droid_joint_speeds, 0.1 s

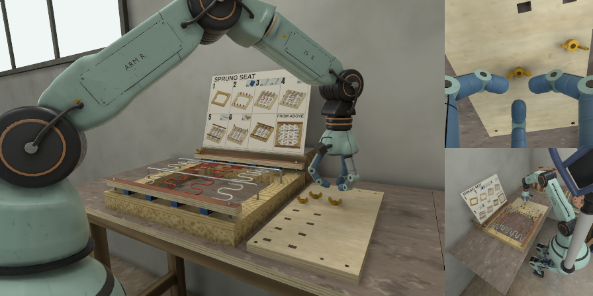R joints 35 38 75 8 59 -87, 476 -332 46, 0 1 -100, 66 76 1, 26, tips 0 -21 132, 18 10 133, -18 10 132. Torso joints 152. Base. Camera -234 -480 283, 81 56 -18, 56 -83 -4

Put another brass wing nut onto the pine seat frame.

[-0.01, 0.09, 0.04, 0.01, -0.14, -0.39, 0.82, 0.000, 0.000, 0.000, 0.000, 0.000, 0.000, 0.000, 0.000, 0.000, 0.000, 0.000, 0.000, 0.00]
